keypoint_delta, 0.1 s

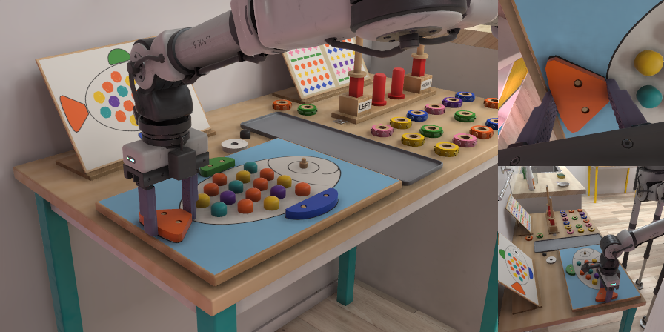R -114 401 747, -1 100 0, 72 0 69, 57. Base. Camera 1200, 0 40 92, 100 1 0

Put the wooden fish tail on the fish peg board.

R501501500489500489511500510 B500500500
